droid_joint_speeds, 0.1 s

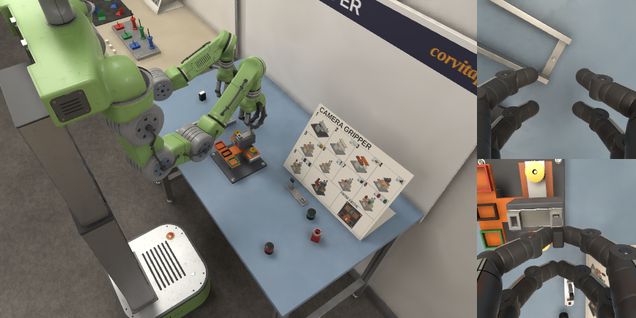R joints -16 4 50 65 108 161 125, 530 -72 202, 4 1 -100, 100 -2 4, 3, tips 18 -8 146, 18 11 147, -18 5 145, -18 -4 145. L joints -1 18 29 63 124 142 -28, 580 191 140, 0 0 -100, 89 45 0, 34, tips 18 25 146, 18 -25 146, -18 -25 146, -18 24 146. Torso joints 834. Base. Camera -48 -881 1174, 34 54 -77, 84 -55 -1

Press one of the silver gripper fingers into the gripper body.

[0.00, 0.01, -0.16, 0.07, 0.21, -0.23, 0.22, 1.00, 0.000, 0.000, 0.000, 0.000, 0.000, 0.000, 0.000, 0.000, 0.000, 0.000, 0.000, 0.000, 0.00, 0.01, -0.06, 0.01, 0.06, -0.07, 0.05, 0.73, 0.000, 0.000, 0.000, 0.000, 0.000, 0.000, 0.000, 0.000, 0.000, 0.000, 0.000, 0.000, 0.017, 0.000, 0.000, 0.00]
